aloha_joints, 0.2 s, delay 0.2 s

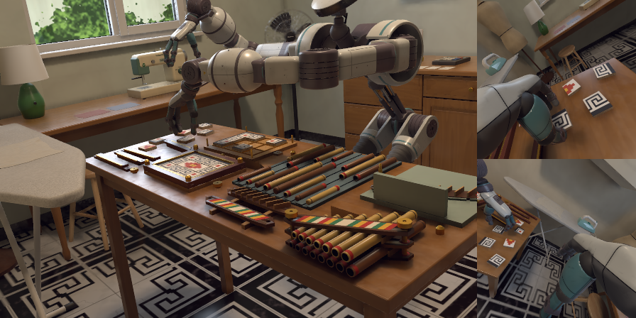R joints 34 84 42 114 86 -92 20, 583 -550 1063, 0 0 -100, 100 0 0, 119, tips 21 -14 152, 30 130 154, 6 130 155. L joints 131 14 -91 84 94 -53 -3, 789 -219 848, 0 0 -100, -32 95 0, 57, tips 21 -19 153, 30 -97 155, 5 -97 155. Torso joints 237. Base. Camera 1543 1336 1265, -50 -81 -31, -82 56 -10
[2.287, 0.252, -1.584, 1.460, 1.642, -0.931, -0.048, 0.48, 0.021, -0.019, 0.153, 0.030, -0.097, 0.155, 0.005, -0.097, 0.155, 0.589, 1.472, 0.729, 1.989, 1.503, -1.603, 0.351, 1.00, 0.021, -0.014, 0.152, 0.030, 0.130, 0.154, 0.006, 0.130, 0.155, 0.237, 0.000, 0.000, 0.000]

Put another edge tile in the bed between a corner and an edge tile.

[2.276, 0.252, -1.583, 1.457, 1.639, -0.927, -0.062, 0.48, 0.021, -0.019, 0.153, 0.030, -0.097, 0.155, 0.005, -0.097, 0.155, 0.589, 1.472, 0.729, 1.988, 1.504, -1.602, 0.351, 1.00, 0.021, -0.014, 0.152, 0.030, 0.130, 0.154, 0.006, 0.130, 0.155, 0.237, 0.000, 0.000, 0.000]
